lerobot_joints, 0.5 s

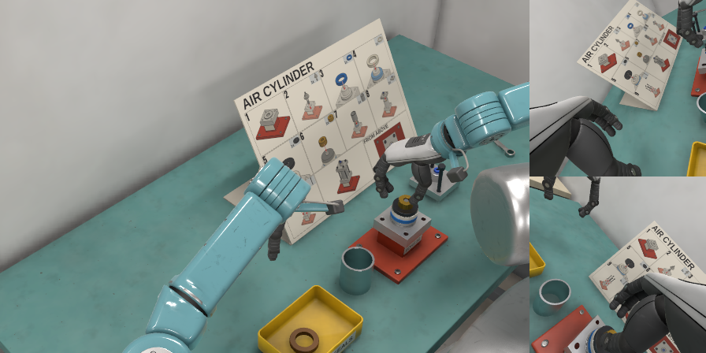R joints 145 37 -108 120 87 -60 62, 508 -77 151, 0 0 -100, 90 43 0, 34, tips 13 22 124, 25 73 126, 6 71 125. L joints 117 54 -73 120 80 -86 50, 526 189 172, 0 0 -100, -96 28 0, 57, tips 15 -10 124, 21 -83 126, 4 -83 125. Torso joints 149. Base. Camera -159 616 1005, 64 -40 -66, -52 -85 0
{"right_j1.pos": 144.8, "right_j2.pos": 36.6, "right_j3.pos": -108.5, "right_j4.pos": 120.2, "right_j5.pos": 86.7, "right_j6.pos": -59.5, "right_j7.pos": 61.9, "right_grip.pos": 36, "right_thumb_x.pos": 13.2, "right_thumb_y.pos": 22.4, "right_thumb_z.pos": 123.9, "right_index_x.pos": 24.7, "right_index_y.pos": 72.8, "right_index_z.pos": 125.7, "right_middle_x.pos": 5.7, "right_middle_y.pos": 70.9, "right_middle_z.pos": 124.7, "left_j1.pos": 116.9, "left_j2.pos": 54.2, "left_j3.pos": -72.6, "left_j4.pos": 120.4, "left_j5.pos": 79.7, "left_j6.pos": -85.5, "left_j7.pos": 50.1, "left_grip.pos": 60, "left_thumb_x.pos": 15.2, "left_thumb_y.pos": -10.3, "left_thumb_z.pos": 124.4, "left_index_x.pos": 21.5, "left_index_y.pos": -82.8, "left_index_z.pos": 125.5, "left_middle_x.pos": 4.1, "left_middle_y.pos": -82.8, "left_middle_z.pos": 125.2, "t1.pos": 149.1, "forward.pos": 0.0, "left.pos": 0.0, "turn_left.pos": 0.0}

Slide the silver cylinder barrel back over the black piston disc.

{"right_j1.pos": 141.2, "right_j2.pos": 20.1, "right_j3.pos": -109.0, "right_j4.pos": 118.6, "right_j5.pos": 77.9, "right_j6.pos": -59.4, "right_j7.pos": 81.2, "right_grip.pos": 79, "right_thumb_x.pos": 14.8, "right_thumb_y.pos": 1.7, "right_thumb_z.pos": 124.4, "right_index_x.pos": 23.5, "right_index_y.pos": 92.2, "right_index_z.pos": 125.3, "right_middle_x.pos": 6.7, "right_middle_y.pos": 92.7, "right_middle_z.pos": 124.9, "left_j1.pos": 116.9, "left_j2.pos": 54.2, "left_j3.pos": -72.6, "left_j4.pos": 120.4, "left_j5.pos": 79.7, "left_j6.pos": -85.5, "left_j7.pos": 50.1, "left_grip.pos": 61, "left_thumb_x.pos": 15.3, "left_thumb_y.pos": -10.2, "left_thumb_z.pos": 124.4, "left_index_x.pos": 21.4, "left_index_y.pos": -83.0, "left_index_z.pos": 125.5, "left_middle_x.pos": 4.1, "left_middle_y.pos": -82.9, "left_middle_z.pos": 125.2, "t1.pos": 149.0, "forward.pos": 0.2, "left.pos": 0.0, "turn_left.pos": 0.0}
